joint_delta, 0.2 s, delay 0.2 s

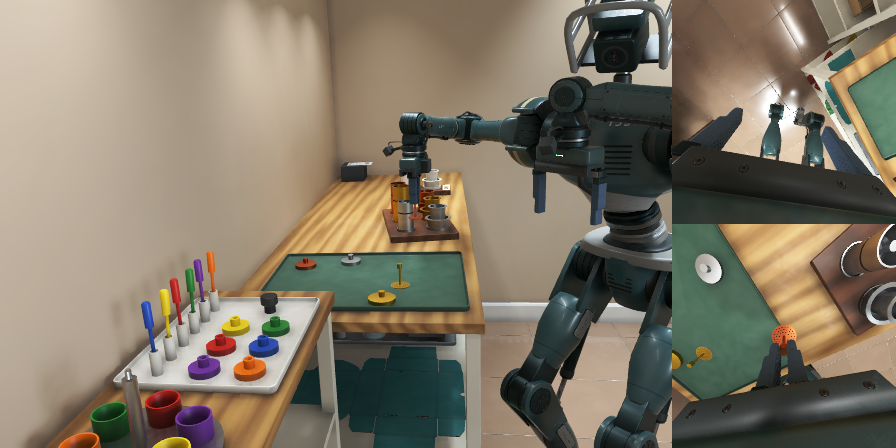R joints 104 106 -94 126 -88 99 -101, 271 -447 162, 2 0 -100, -85 -53 -1, 11. L joints 110 42 -89 112 -71 97 -108, 391 143 252, 0 0 -100, 0 -100 0, 110. Torso joints 340. Base. Camera 1285 824 536, -49 -83 -26, -85 52 -7

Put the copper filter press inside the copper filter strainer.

R416613617408513527350490
